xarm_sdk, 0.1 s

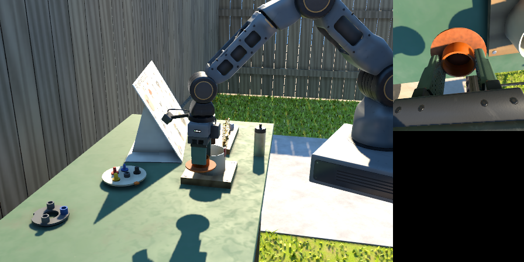R 437 319 125, 0 1 -100, 36 -93 -1, 46. Base. Camera -124 1165 561, 53 -78 -34, -83 -56 0
arm.set_servo_cartesian([436.7, 319.2, 124.6, -179.3, -0.5, 21.2])
arm.set_gripper_position(412)
base.move(0.0, 0.0, 0.0)

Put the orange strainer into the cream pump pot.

arm.set_servo_cartesian([457.4, 268.2, 131.5, -179.6, -0.5, 21.2])
arm.set_gripper_position(377)
